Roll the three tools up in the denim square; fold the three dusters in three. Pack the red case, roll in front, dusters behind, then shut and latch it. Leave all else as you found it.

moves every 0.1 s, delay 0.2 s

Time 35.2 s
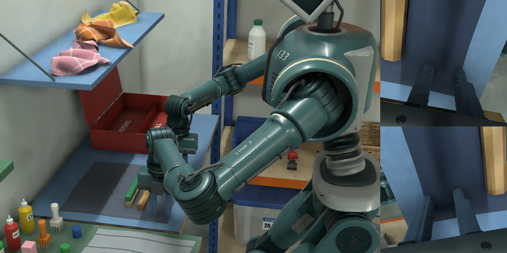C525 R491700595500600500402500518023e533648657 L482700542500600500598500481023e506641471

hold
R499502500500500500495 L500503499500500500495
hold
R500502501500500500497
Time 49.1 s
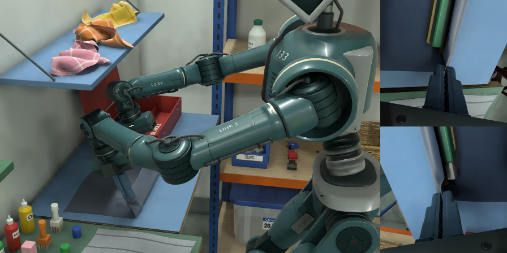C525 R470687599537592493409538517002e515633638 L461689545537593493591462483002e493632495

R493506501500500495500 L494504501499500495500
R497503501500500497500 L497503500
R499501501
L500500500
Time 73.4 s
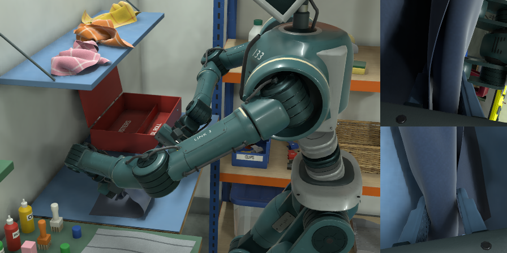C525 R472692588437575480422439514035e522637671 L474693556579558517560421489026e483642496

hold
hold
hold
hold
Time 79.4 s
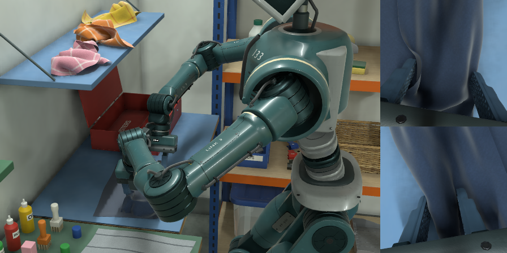C525 R474699588493595470402499518034e515630667 L470697556506595530598499482067e491638469

L500504500
L500502500
hold
hold
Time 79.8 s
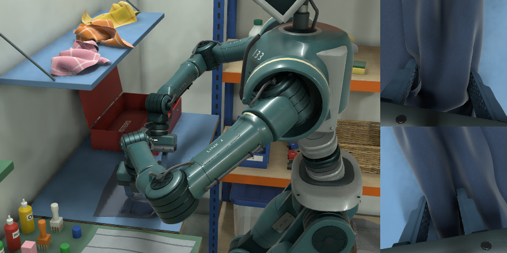C525 R474699588495595470402500518034e515630667 L470699556505595531598500482064e492638468

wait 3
R499497500500500500506
R498493501500500500508
R497487501
R498484500
R498485500
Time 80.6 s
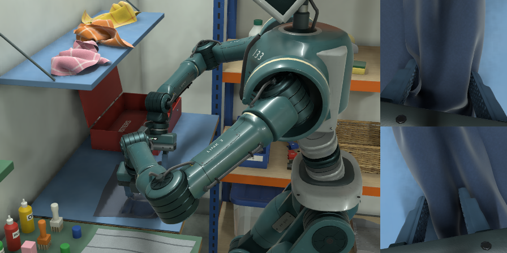C525 R474697588495595470402500518042e515629667 L470699556506595531598500482064e492639468

R498487501500500500516
R497493501
R495498501500500500521
R493500501
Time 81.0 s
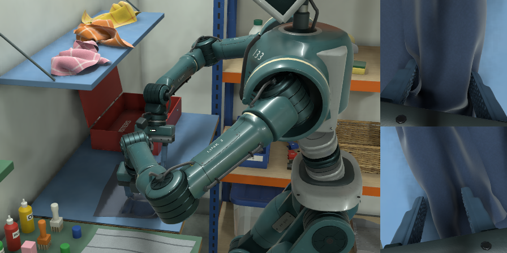C525 R473691588494595470402500518051e514626668 L470699556506595531598500482064e492639468

R493501501500500500519
R493501501
R493501501500500500520
R495501501
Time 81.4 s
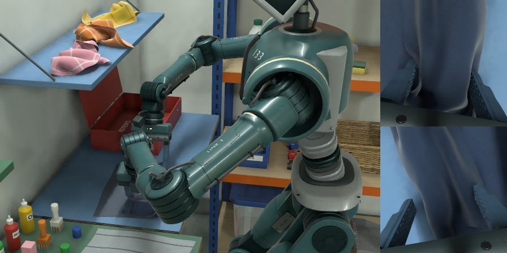C525 R470690588494595470402500518080e513626667 L470699556506595531598500482064e492639468

R497501501
R499503500
R499506500
R500510500
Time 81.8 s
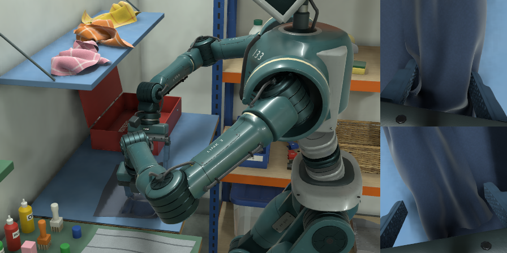C525 R468691589495595470402500518100e513626666 L470699556506595531598500482064e492639468

R500513500
R500516500
R500516500
R500510500
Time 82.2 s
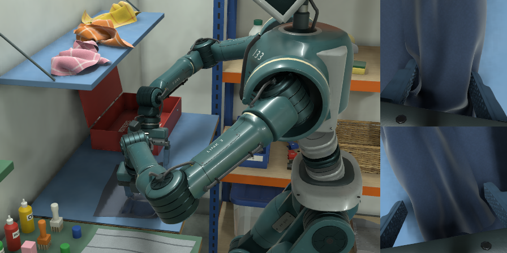C525 R468695589495595470402500518100e513628665 L470699556506595531598500482064e492639468

hold
R500500500
hold
R501500500500500500496
R504500499
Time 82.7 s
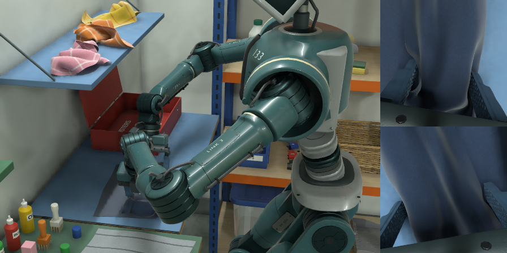C525 R468699589494595470402500518100e513630665 L470699556506595531598500482064e492639468

R507500499500500500496 L500500500500500500497
R508500499
R509500499500500500496 L500501500500500500497
R509500498
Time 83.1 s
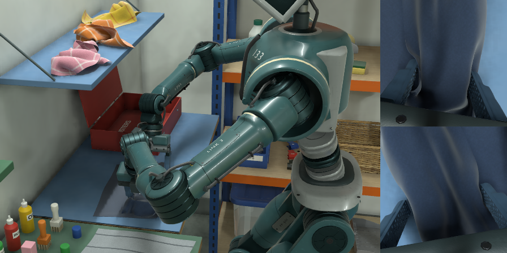C525 R470699588494595470402500518092e514630666 L470699556506595531598500482061e492639468

R508500498500500500496
hold
R501500500500500500496
hold
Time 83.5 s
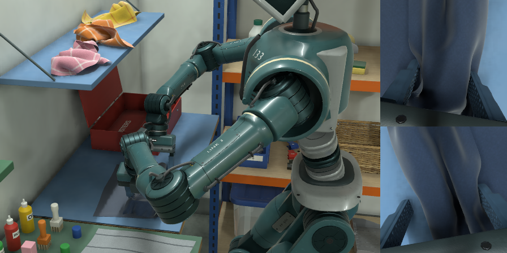C525 R474699588494595470402500518084e515630666 L470699556506595531598500482060e492639468

R500500500500500500496
hold
R500500500500500500496
hold
